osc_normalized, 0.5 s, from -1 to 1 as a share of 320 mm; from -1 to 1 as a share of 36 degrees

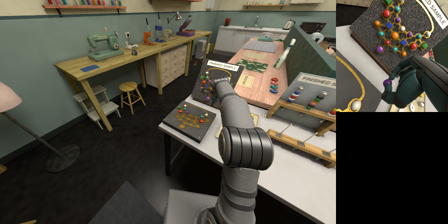R 607 -29 101, 0 0 -100, 89 -45 0, 5, tips 14 26 91, 17 49 92, 5 38 53. Base. Head 8 42. Camera 39 170 528, 73 10 -68, 14 -99 0

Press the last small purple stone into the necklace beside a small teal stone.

[-0.058, 0.089, -0.041, 0.000, 0.004, 0.061, 1.00, 0.000, 0.000, 0.000, 0.000, 0.000, 0.000, 0.000, 0.000, 0.000, 0.000, 0.000, 0.000, 0.000, 0.000]
